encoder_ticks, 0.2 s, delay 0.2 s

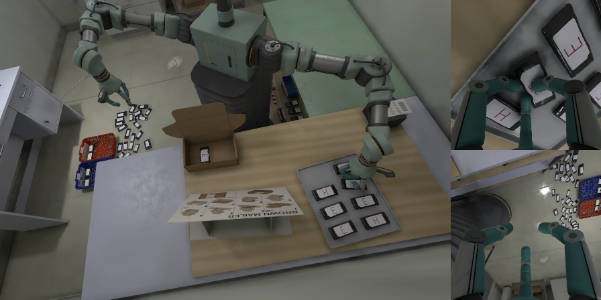R joints 127 52 -116 102 -103 109 -77, 465 -314 1059, 0 0 -100, -6 -100 0, 50, tips 0 -33 147, 28 16 147, -29 16 147. L joints 87 107 -100 88 -113 77 -8, 254 718 855, 18 11 -98, 83 51 21, 20, tips 0 19 133, 15 -9 133, -15 -9 133. Torso joints 326. Base. Camera 698 496 1785, -30 -32 -90, -52 84 -13
3493,2644,724,3207,877,3286,1169,50,0,-33,147,28,16,147,-29,16,147,3043,3264,907,3049,758,2928,1953,20,0,19,133,15,-9,133,-15,-9,133,326,0,0,2048

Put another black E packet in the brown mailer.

3494,2644,724,3207,877,3286,1169,50,0,-34,147,28,17,148,-29,16,147,3033,3267,949,3055,746,2967,1935,0,0,13,132,8,-4,133,-7,-4,132,326,0,0,2048
